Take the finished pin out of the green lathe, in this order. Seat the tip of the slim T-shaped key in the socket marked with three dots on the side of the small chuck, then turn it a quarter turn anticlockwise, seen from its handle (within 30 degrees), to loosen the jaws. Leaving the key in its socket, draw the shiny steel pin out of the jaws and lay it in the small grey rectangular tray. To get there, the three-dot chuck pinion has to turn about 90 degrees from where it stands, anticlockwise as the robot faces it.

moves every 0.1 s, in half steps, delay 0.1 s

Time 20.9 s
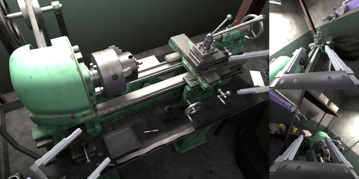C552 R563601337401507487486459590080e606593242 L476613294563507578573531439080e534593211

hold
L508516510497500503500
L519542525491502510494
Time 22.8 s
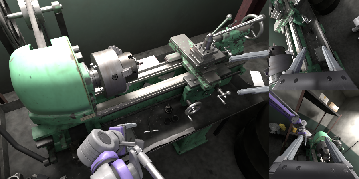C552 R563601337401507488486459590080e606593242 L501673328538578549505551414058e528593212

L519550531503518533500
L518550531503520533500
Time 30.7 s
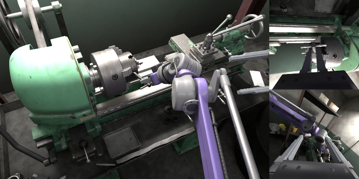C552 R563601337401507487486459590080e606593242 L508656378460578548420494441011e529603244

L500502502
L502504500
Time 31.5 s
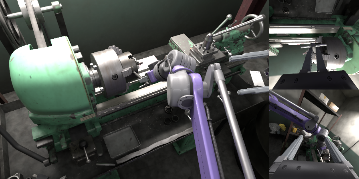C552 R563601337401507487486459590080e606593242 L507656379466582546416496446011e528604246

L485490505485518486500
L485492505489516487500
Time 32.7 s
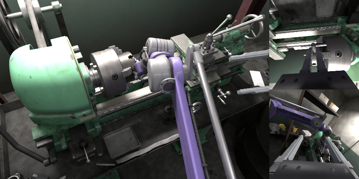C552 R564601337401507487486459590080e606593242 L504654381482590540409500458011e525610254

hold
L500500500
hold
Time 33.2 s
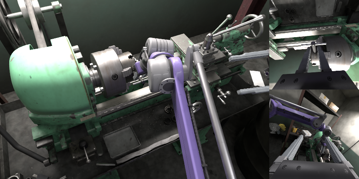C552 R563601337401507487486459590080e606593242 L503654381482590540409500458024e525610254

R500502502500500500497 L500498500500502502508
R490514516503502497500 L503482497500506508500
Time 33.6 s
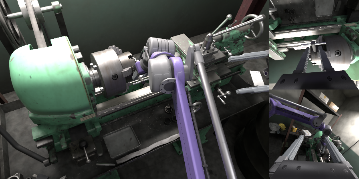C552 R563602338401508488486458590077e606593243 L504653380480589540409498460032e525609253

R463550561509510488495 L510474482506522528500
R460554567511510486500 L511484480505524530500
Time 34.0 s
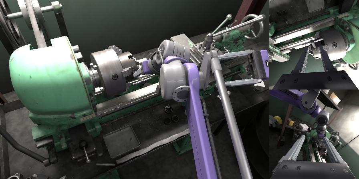C552 R555612350401516495488454588068e607593250 L506647376470583548405481474038e527603244

R458556568516512483495 L509496479505524532500
R460556567519512482500 L508498483505524532500
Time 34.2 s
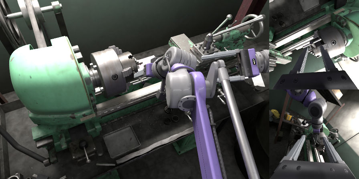C552 R550618358402522500488450586064e607594254 L506646374465578552406471482043e528600238

R460554567519512482495 L507502489503522530500
R460554567521510482500 L504506493503522530500
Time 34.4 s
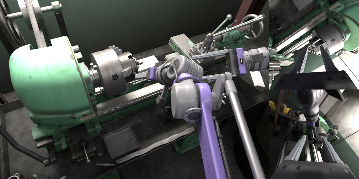C552 R546624365404528505488445583059e607595258 L507646372461573557409460490043e528598233

R458554566522510483495 L501508496505524530500
R458554566522510483500 L499508498505524530500
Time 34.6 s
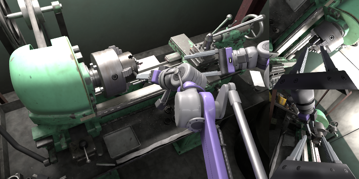C552 R542630372407534511487440579054e607596263 L508647372458567561414450496043e528597230

R458554566522508483495 L500506498503524530503
R458552566524506483500 L500508498503524530500
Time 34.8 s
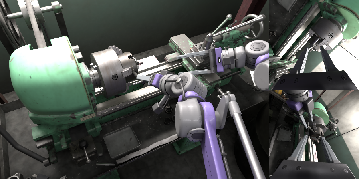C552 R537636380409538517486434574049e606597267 L508648371457561566420440503043e528596227

R456552566524506483495 L502508500505524530500
R456552564524506485500 L500508498505522530500
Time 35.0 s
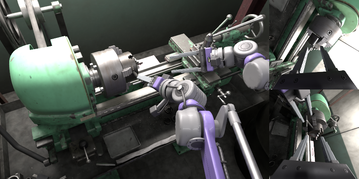C552 R532642387412542522483429568044e604599271 L508648371457555571428432509043e528595224

R455552561524506487495 L500508500505522530500
R453550559522506487500 L495512513504522528500
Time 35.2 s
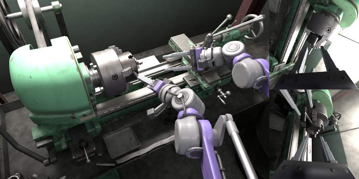C552 R528648394415545528480424562039e602601276 L508649371457549576437424513046e528595222

R453546553519504490500 L487514528502520525496
R456536539512502494500 L484514533502514519500
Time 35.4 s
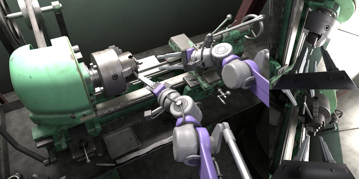C552 R523653400418547533477420556034e600604281 L508650372459543580447417517046e528595222

R464526524 L487512528501510513500
R481512510 L492506515
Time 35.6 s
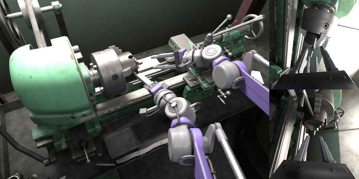C552 R518657405419547536476418552034e597607285 L506652376460539583454413519042e528596225

R494504501500502500497
R500500498500500500497
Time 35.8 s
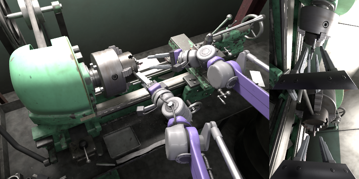C552 R515659407420547536476418552034e596608287 L505653378461538584457412520042e527596227

R500500500500500500500 L502500499502500500460
L502500500502500500460
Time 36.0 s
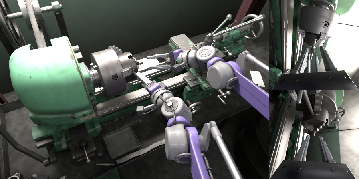C552 R515659406420547537476418552031e596608286 L505653377461538584457412520042e527596227

L500500500500500500472
hold
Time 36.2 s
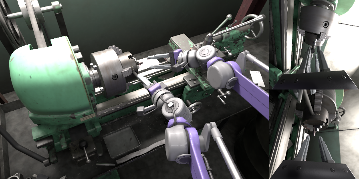C552 R515659407420547537476418552031e596608286 L505653378461537584457412519014e527596227

L500500500500500498500
L500500500504496491500
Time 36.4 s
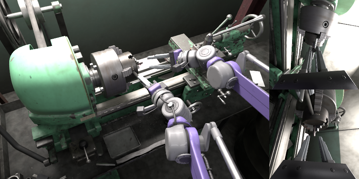C552 R515659406420547537476418552031e596608286 L505653378461537584457412519013e527596227

L500500500509490479500
L500500500516484467500
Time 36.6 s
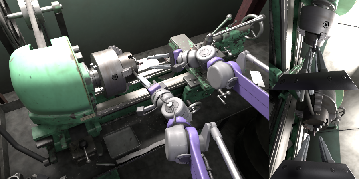C552 R515659406420547537476418552031e596608286 L505653378461537584454413518013e527596227

L498500500521478452500
L498500500529474439500
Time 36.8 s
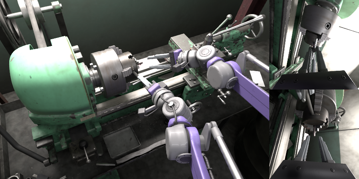C552 R515659407420547537476418552031e596608286 L505653378460537584444418510013e528596227

L498500500532470432500
L498500500536468426500
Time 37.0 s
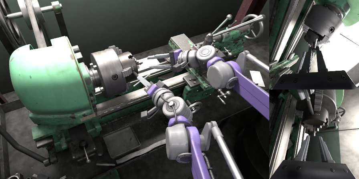C552 R515659406420547537476418552031e596608286 L505652378460537584428431496013e528596227

L498502500536468424500
L498502500536468426500
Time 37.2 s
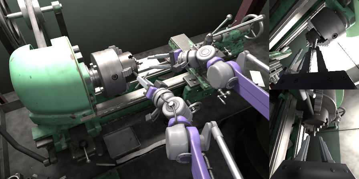C552 R515659406420547537476418552031e596608286 L505652378460537584413454480013e528596227

L500502500533470428500
L500500500530472433500
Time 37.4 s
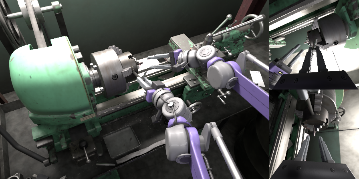C552 R515659406420547537476418552031e596608286 L505652378461537584408483465013e527596227

L500500500526474442500
L500500500519480455500
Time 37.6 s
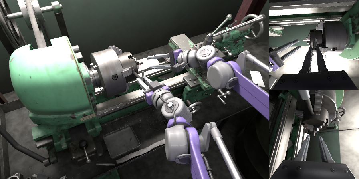C552 R515659406420547537476418552031e596608286 L505652378461537584411510455013e527596227

L500502500514486468500
L500502500508492483500
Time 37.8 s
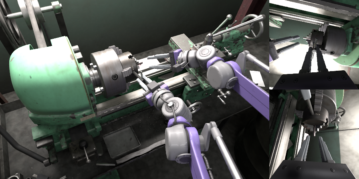C552 R515659406420547537476418552031e596608286 L505652378461537584419529449013e527596227

hold
hold
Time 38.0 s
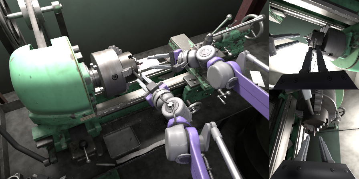C552 R515659406420547537476418552031e596608286 L505652378461537584423536448013e527596227

L500500500498500500515
hold
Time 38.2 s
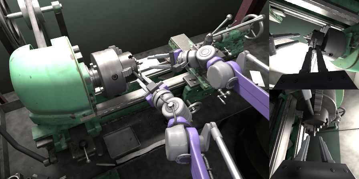C552 R515659406420547537476418552031e596608286 L505652378461537584423536448013e527596227

hold
hold
hold
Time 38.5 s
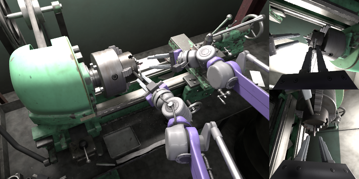C552 R515659406420547537476418552031e596608286 L505652378461537584423536448013e527596227

hold
hold
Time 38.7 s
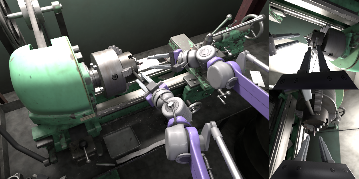C552 R515659406420547537476418552031e596608286 L505652378461537584423536448026e527596227

hold
L503500497500500500506
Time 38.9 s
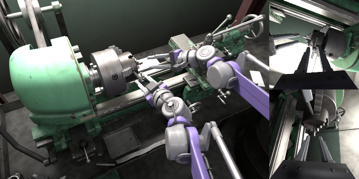C552 R515659406420547537476418552031e596608286 L505652378461538584423536448028e527596227

R491506504 L508494481
R479512510500500500495 L514486464500500500507
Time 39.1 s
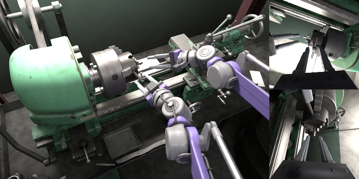C552 R515659406420547537476418552031e596608286 L505652377461538584423536448034e528596227

R468518513 L510484441494498499500
R466520515500500500493 L499486424486494499500
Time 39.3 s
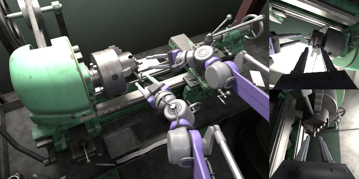C552 R513660407420547537476418552031e595609288 L507651374461538584423536448041e528595223

R468518513 L480498417476490497500
R475514513 L464508418471490493503
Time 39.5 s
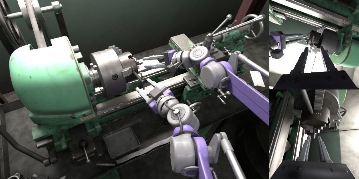C552 R509663409420547537476418552024e593612290 L507649365459542581424534444041e527594215

R484510509 L455514418467494490500
R491506504 L454514415468496486500
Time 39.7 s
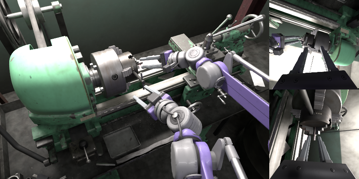C552 R506664410420547537476418552024e592613292 L503650357457551575427529438044e527593209

L456512414471502483500
R500500500500500500476 L456514414473506482503
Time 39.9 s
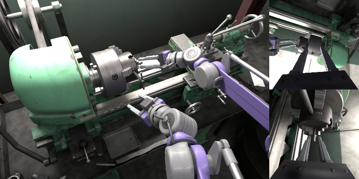C552 R505665411420547537476418552024e591614293 L498652347459562567429525434044e528593203

L456514414480512479500
L458512414487516478500
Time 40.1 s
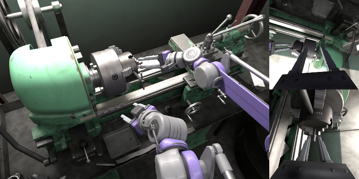C552 R505665411420547537476418552024e591614293 L493653338465571562429524433047e530593198

L460508417494518480500
L462506424500518484503
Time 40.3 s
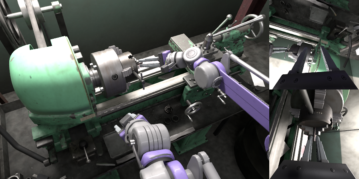C552 R505665411420547537476418552010e591614293 L488655329475576560428526436047e534593193

L469504437505514487500
L478504454506512491500
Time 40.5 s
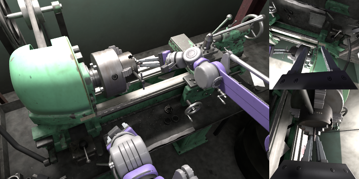C552 R505665411420547537476418552010e591614293 L484655320484578561425531441050e539594189

L487502476
L496500493
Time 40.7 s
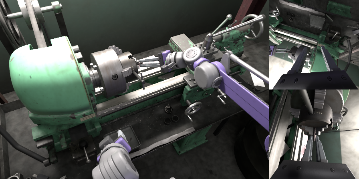C552 R505665411420547537476418552010e591614293 L482656315490577563424535445050e543594188

hold
hold
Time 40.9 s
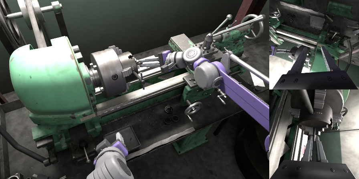C552 R505665411420547537476418552010e591614293 L481656314491577564424535446050e544594188

R507500504
R519500508
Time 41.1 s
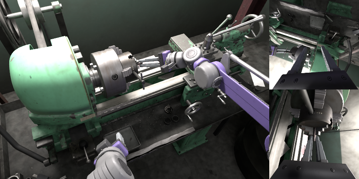C552 R505665411420547537476418552010e591614293 L481656314490577564424535446050e544594188

R533500516
R545500521
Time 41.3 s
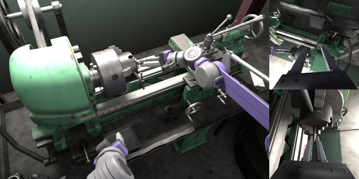C552 R507665412420547537476418552010e592614293 L481656314490577564424535446050e544594188

R548500521
R546500521
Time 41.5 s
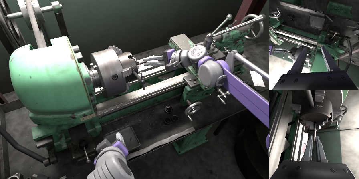C552 R511665414420547537476418552010e593615294 L481656314490577564424535446050e544594188

R540500515
R534500504
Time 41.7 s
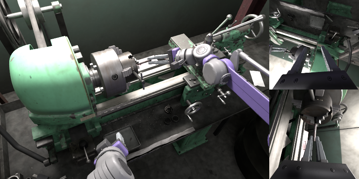C552 R516665416420547537476418552010e595615295 L481656314490577563424535446050e544594188

R533508471496500499500
R533520438490502500500
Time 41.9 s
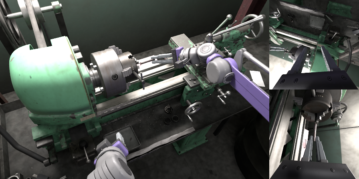C552 R520665417420547537476418552010e596615295 L481656314490577563424535446050e544594188

R527540420482504500500
R517560416473504500500
